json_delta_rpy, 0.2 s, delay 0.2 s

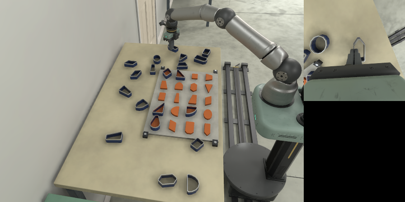R 626 -390 50, 0 0 -100, -50 -87 0, 1. Base. Camera 441 1004 915, 17 -70 -69, -98 -19 -5

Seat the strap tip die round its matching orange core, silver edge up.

{"arm": {"position": {"x": -16.7, "y": 37.7, "z": 6.7}, "rotation": {"roll": 0.0, "pitch": 0.4, "yaw": 6.7}, "grip": 0.00}}
